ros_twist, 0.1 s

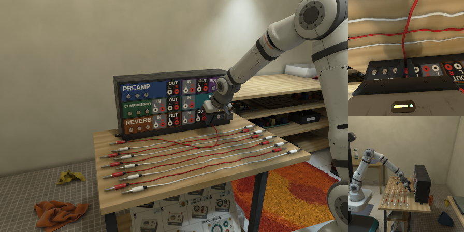R 674 79 53, 53 4 -85, -7 100 1, 6. Base. Camera -156 487 422, 90 -27 -35, -29 -96 -1

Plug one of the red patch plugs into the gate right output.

twist: {linear: {x: 0.013, y: 0.004, z: 0.000}, angular: {x: 0.00, y: 0.00, z: 0.00}}
gripper: {position: 0.000}
cmd_vel: {linear: {x: 0.000, y: 0.000}, angular: {z: 0.00}}
